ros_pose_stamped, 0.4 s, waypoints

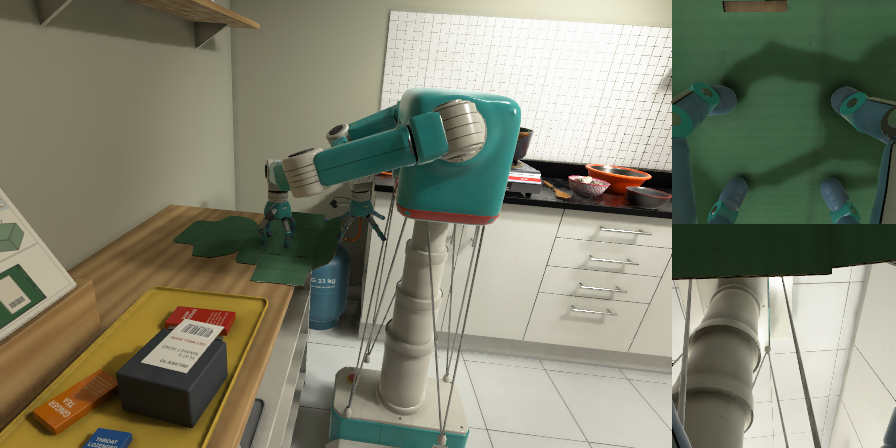R 203 -106 815, -10 -11 -99, -69 -71 15, 126, tips 0 -102 102, 102 0 102, 0 104 100, -104 0 100. L 458 14 816, 0 0 -100, 70 72 0, 79, tips 0 47 123, 47 0 124, 0 -46 124, -46 0 124. Base. Camera 201 1055 1303, 7 -93 -37, -99 -10 7
right_pose: {position: {x: 0.2026, y: -0.1065, z: 0.8147}, orientation: {x: 0.924, y: -0.375, z: -0.026, w: 0.070}}
right_gripper: {position: 0.1261}
right_thumb: {thumb_x: 0.0000, thumb_y: -0.1020, thumb_z: 0.1024}
right_index: {index_x: 0.1022, index_y: 0.0000, index_z: 0.1023}
right_middle: {middle_x: 0.0000, middle_y: 0.1040, middle_z: 0.1003}
right_ring: {ring_x: -0.1040, ring_y: 0.0000, ring_z: 0.1003}
left_pose: {position: {x: 0.4578, y: 0.0139, z: 0.8156}, orientation: {x: -0.377, y: -0.926, z: 0.000, w: 0.000}}
left_gripper: {position: 0.0788}
left_thumb: {thumb_x: 0.0000, thumb_y: 0.0466, thumb_z: 0.1232}
left_index: {index_x: 0.0469, index_y: 0.0000, index_z: 0.1236}
left_middle: {middle_x: 0.0000, middle_y: -0.0456, middle_z: 0.1236}
left_ring: {ring_x: -0.0458, ring_y: 0.0000, ring_z: 0.1236}
base: {forward: 0.0000, left: 0.0000, turn_left: 0.000}

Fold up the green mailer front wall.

right_pose: {position: {x: 0.2598, y: -0.1058, z: 0.8554}, orientation: {x: 0.924, y: -0.376, z: -0.025, w: 0.067}}
right_thumb: {thumb_x: 0.0000, thumb_y: -0.1076, thumb_z: 0.0948}
right_index: {index_x: 0.1051, index_y: 0.0000, index_z: 0.0981}
right_middle: {middle_x: 0.0000, middle_y: 0.1056, middle_z: 0.0986}
right_ring: {ring_x: -0.1056, ring_y: 0.0000, ring_z: 0.0986}
left_pose: {position: {x: 0.4560, y: 0.0143, z: 0.8042}, orientation: {x: -0.377, y: -0.926, z: -0.004, w: 0.001}}
left_gripper: {position: 0.0825}
left_thumb: {thumb_x: 0.0000, thumb_y: 0.0471, thumb_z: 0.1232}
left_index: {index_x: 0.0439, index_y: 0.0000, index_z: 0.1236}
left_middle: {middle_x: 0.0000, middle_y: -0.0496, middle_z: 0.1236}
left_ring: {ring_x: -0.0518, ring_y: 0.0000, ring_z: 0.1236}
base: {forward: 0.0000, left: 0.0000, turn_left: 0.001}
